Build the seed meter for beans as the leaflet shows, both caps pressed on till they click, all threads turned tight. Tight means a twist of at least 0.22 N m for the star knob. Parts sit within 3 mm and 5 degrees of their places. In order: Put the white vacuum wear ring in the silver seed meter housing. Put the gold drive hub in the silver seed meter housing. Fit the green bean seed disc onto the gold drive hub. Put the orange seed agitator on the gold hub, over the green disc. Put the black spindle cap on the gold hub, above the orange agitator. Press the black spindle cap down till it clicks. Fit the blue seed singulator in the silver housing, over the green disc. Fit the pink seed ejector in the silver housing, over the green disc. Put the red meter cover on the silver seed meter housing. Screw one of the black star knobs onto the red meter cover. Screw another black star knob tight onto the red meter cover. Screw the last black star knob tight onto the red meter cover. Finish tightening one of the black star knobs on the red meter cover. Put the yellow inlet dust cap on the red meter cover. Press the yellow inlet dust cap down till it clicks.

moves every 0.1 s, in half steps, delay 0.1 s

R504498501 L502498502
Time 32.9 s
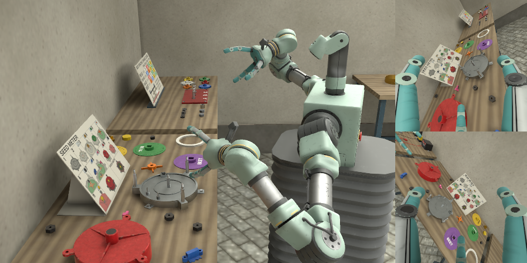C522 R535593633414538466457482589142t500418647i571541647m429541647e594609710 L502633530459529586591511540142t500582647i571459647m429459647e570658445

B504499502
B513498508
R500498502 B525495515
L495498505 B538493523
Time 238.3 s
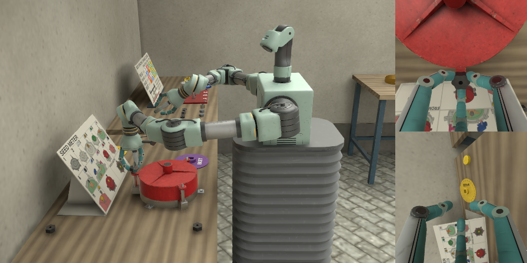C522 R448657710422558525532571437038t500473647i523514646m477513646e535627752 L430687613500600500522500402024t500519645i517489646m482490646e480633562

L504498498500656500500
L504498498500656500500
L504498498500656500500i466522471m536519471
L505498499500656500500
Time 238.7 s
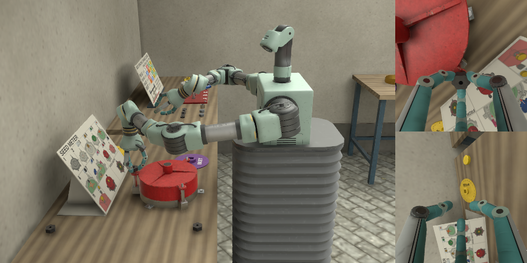C522 R448657710422558525532571437038t500473647i523514646m477513646e535627752 L430687613500600500445500417024t500519645i517489645m482490646e480636563

L505498499500656500500
L505498499500656500500
L505498499500656500500
L505498499500656500500
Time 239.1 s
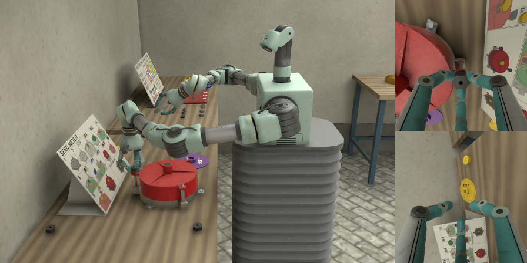C522 R448657710422558525532571437038t500473647i523514646m477513646e535627752 L430687613500600500402500481024t500520646i518490646m482490646e481640565

L504498498500656500500
L504498498500656500500
L504498498500656500500
L505498496499650502500
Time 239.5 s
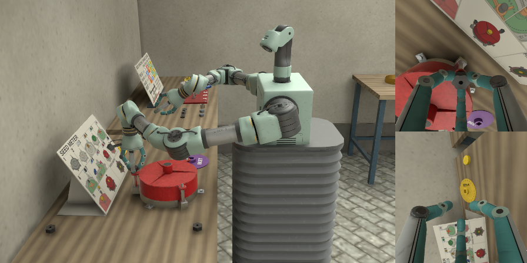C522 R448657710422558525532571437038t500473647i523514646m477513646e535627752 L430687613500600500418500558024t500520646i518490646m482490646e482642567

L505498496500612500500
L505498496500568500500
hold
hold
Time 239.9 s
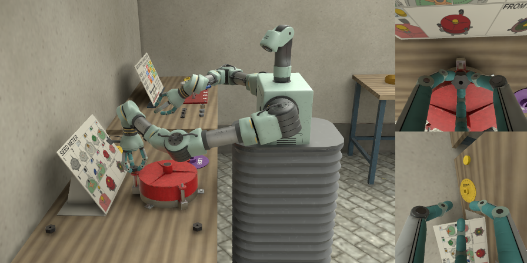C522 R448657710422558525532571437038t500473647i523514646m477513646e535627752 L430687613500600500463500593024t500520646i518490646m482490646e482644568

hold
hold
Lt500478488i472517480m529516480
Lt500492497i489506495m511506495
Lt500501500i501500500m499500500
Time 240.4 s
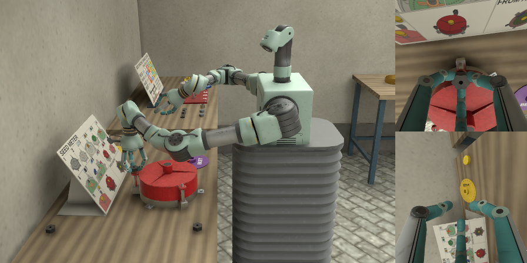C522 R448657710422558525532571437038t500473647i523514646m477513646e535627752 L430687613500600500465500594027t500521646i519490646m482490646e482644567

Lt500502500i501499500m498499500
Lt500502500i502498500m498498500
Lt500503500i503498500m497498500
L504498498t500505500i505497500m495497500
Lt500505500
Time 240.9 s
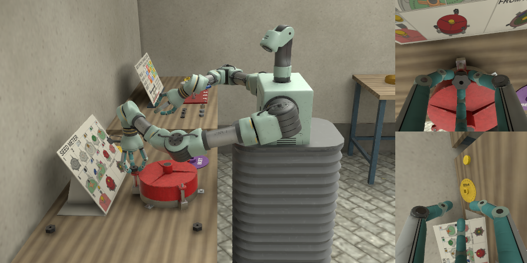C522 R448657710422558525532571437038t500473647i523514646m477513646e535627752 L430687613500600500465500594035t500525646i522488646m478488646e482644567

Li502498500
hold
L503496499499494502500
L503492499499456502500
L504490498500412500500
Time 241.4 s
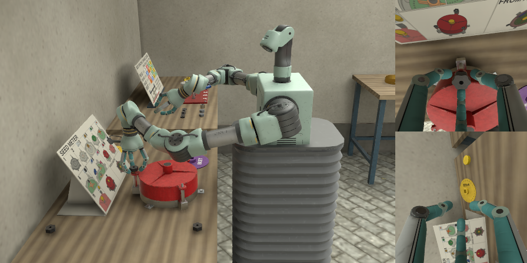C522 R448657710422558525532571437038t500473647i523514646m477513646e535627752 L430687613500600500464500593041t500529646i524486646m475486646e482644568

L504490498500374500500
L505492496500354500500
L504496498502348501500
L504496498502344501500
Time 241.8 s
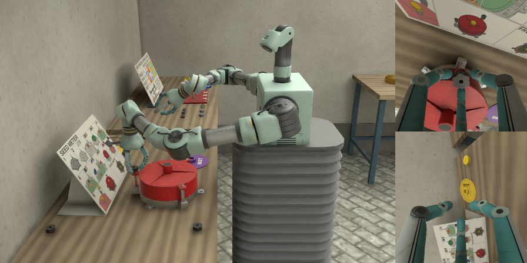C522 R448657710422558525532571437038t500473647i523514646m477513646e535627752 L430687613500600499417500556041t500529646i524486646m475486646e481641566

L504496498502344501500
L504496498500344500500
L504496498500344500500
L504496498500344500500
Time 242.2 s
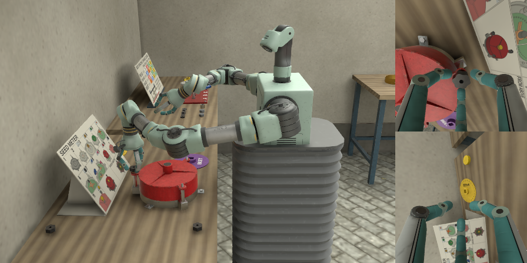C522 R448657710422558525532571437038t500473647i523514646m477513646e535627752 L430687613500600500402500480041t500529646i524486646m475486646e480638564

L504498498500344500500
L502496497502344501500
L502496497502344501500
L502496497499344502500
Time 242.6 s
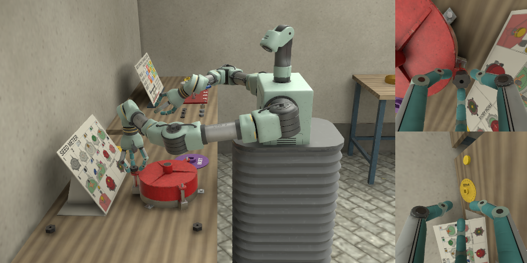C522 R448657710422558525532571437038t500473647i523514646m477513646e535627752 L430687613500600500447500415041t500529646i524486646m475486646e480634563

L504496498500344500500
L504498498500342500500
L504498498502342501500
L504498498502342501500
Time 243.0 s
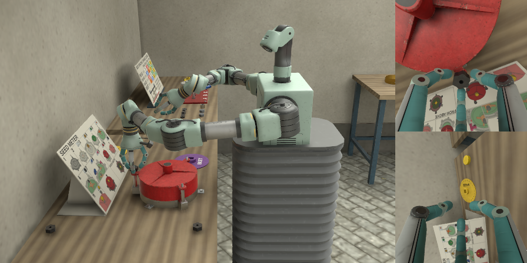C522 R448657710422558525532571437038t500473647i523514646m477513646e535627752 L430686613500600500524500403041t500529646i524486646m475486646e479630562

L504496498502344501500
L503496499500344500500
L503496499500344500500
L501496498500344500500
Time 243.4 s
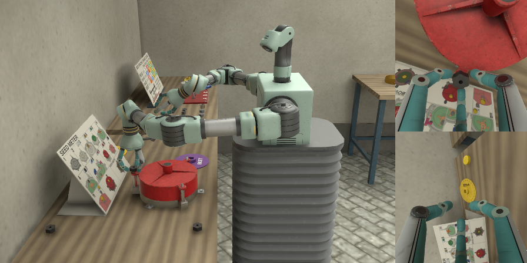C522 R448657710422558525532571437038t500473647i523514646m477513646e535627752 L430687613500600500587500451041t500529646i524486646m475486646e479626562

L504496498502344501500
L502496497501344503500
L504498498501344503500
L504498498500352500500t500497500i498502500m503501500
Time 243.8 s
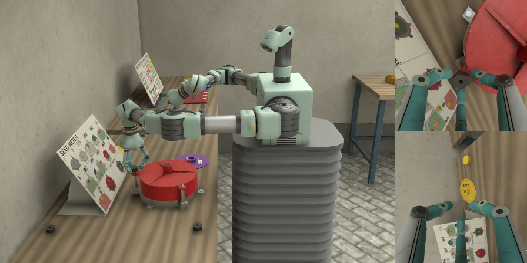C522 R448657710422558525532571437038t500473647i523514646m477513646e535627752 L430686613500600500596500528041t500529646i524486646m475486646e479622562

L504498498500388500500t500496500i497502500m504502500
L502496497500430500500t500496500
Lt500496500i497502500m504502500
Lt500496500i497502500m504502500
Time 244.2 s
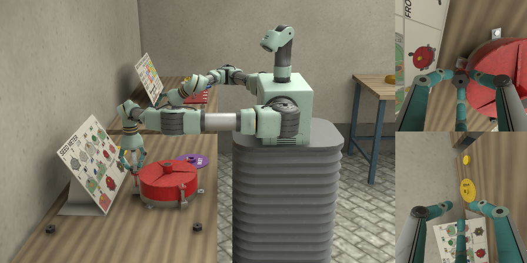C522 R448657710422558525532571437038t500473647i523514646m477513646e535627752 L430686613500600499565500576034t500525646i522488646m479488646e479619562

L504498498t500496500i497502500
Lt500501500i500499500m501500500
Lt500489495i486508493m514508493
Lt500478488i473516482m527516482
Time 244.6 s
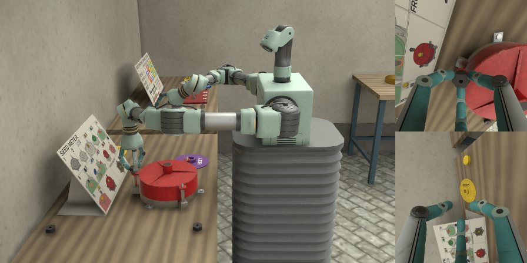C522 R448657710422558525532571437038t500473647i523514646m477513646e535627752 L430686613500600499563501578028t500522646i519489646m482489646e479619562

L504498498500508500500t500471483i466520474m534520473
L504496498500546500500
L504496498500590500500t500472483i466520474m534520473
L504496498500626500500i466520473
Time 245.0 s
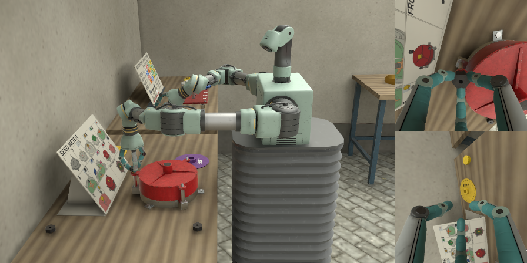C522 R448657710422558525532571437038t500473647i523514646m477513646e535627752 L430687613500600499575501567024t500520645i518489645m483490645e479620562

L504496498500646500500
L504496498500652500500
L504496498501656498500
L504494498501656498500
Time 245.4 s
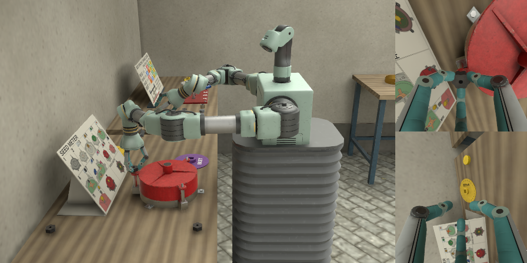C522 R448657710422558525532571437038t500473647i523514646m477513646e535627752 L430687613499600499600500497024t500520645i518489645m483490645e479625561

L504494498501656498500
L504494498500656500500
L504494498500656500500
L504494498500656500500
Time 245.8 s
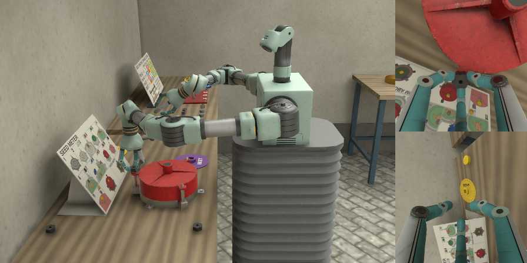C522 R448657710422558525532571437038t500473647i523514646m477513646e535627752 L430687613500600500567500426024t500520645i517489645m483490645e479629562

L504494498500656500500
L504494498500658500500
L505494499500658500500
L504494498498658499500
